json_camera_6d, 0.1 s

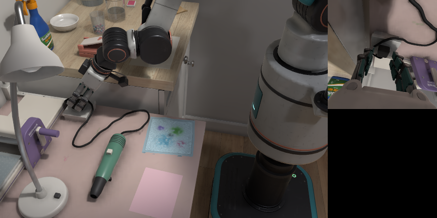R -266 -39 1001, -55 52 65, -22 66 -72, 54. Camera 724, 0 -74 -68
{"arm": {"position": [-0.266, -0.039, 1.001], "rotation": [0.805, 0.538, 0.249, -0.221, 0.662, -0.716], "gripper": 0.054}}

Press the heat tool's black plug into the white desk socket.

{"arm": {"position": [-0.245, -0.045, 0.973], "rotation": [0.808, 0.519, 0.280, -0.178, 0.668, -0.723], "gripper": 0.054}}
